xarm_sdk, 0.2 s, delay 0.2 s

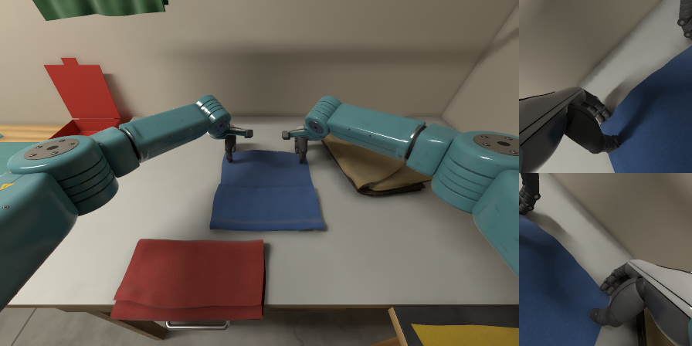R 704 -134 857, -3 0 -100, 100 0 -3, 37, tips 15 20 124, 21 72 125, 4 73 125. L 710 95 857, -3 0 -100, -100 0 3, 38, tips 15 -20 125, 21 -73 125, 4 -73 125. Base. Head 0 45. Camera 175 0 1300, 71 0 -71, 0 -100 0
right.set_servo_cartesian([703.7, -133.5, 857.0, -178.5, -0.1, 89.9])
right.set_gripper_position(331)
right.move_thumb(15.1, 20.3, 124.2)
right.move_index(20.9, 72.4, 125.1)
right.move_middle(4.2, 72.9, 124.8)
left.set_servo_cartesian([709.7, 95.3, 856.8, 178.3, -0.1, -89.9])
left.set_gripper_position(337)
left.move_thumb(15.2, -20.0, 124.5)
left.move_index(21.0, -72.8, 125.1)
left.move_middle(4.1, -73.3, 124.6)
base.move(0.0, 0.0, 0.0)
head.move(0.0, 45.0)

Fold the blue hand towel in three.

right.set_servo_cartesian([703.3, -133.6, 853.2, -178.2, 0.0, 90.0])
right.set_gripper_position(254)
right.move_thumb(15.1, 25.3, 124.3)
right.move_index(20.9, 68.4, 125.0)
right.move_middle(4.2, 68.9, 124.8)
left.set_servo_cartesian([709.4, 95.4, 853.1, 178.0, -0.1, -89.9])
left.set_gripper_position(247)
left.move_thumb(15.2, -25.0, 124.5)
left.move_index(21.0, -67.2, 125.3)
left.move_middle(4.0, -67.6, 125.1)
head.move(0.0, 44.8)
